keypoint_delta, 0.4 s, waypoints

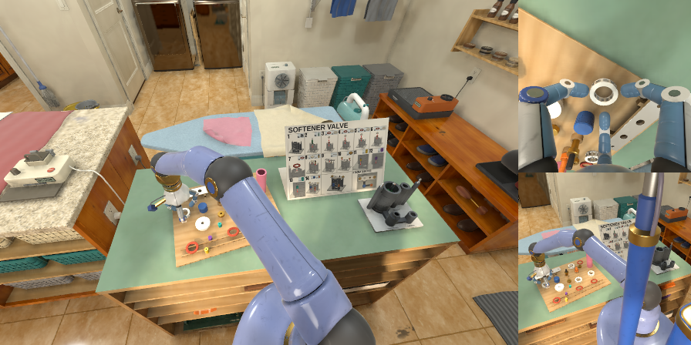R -288 723 491, 0 100 0, -30 0 95, 50, tips 0 -33 134, 29 17 134, -29 17 134. Base. Camera 750, 0 72 69, 100 0 0

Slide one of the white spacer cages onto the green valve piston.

R500514498498500505501499496t500500500i500500500m499501500
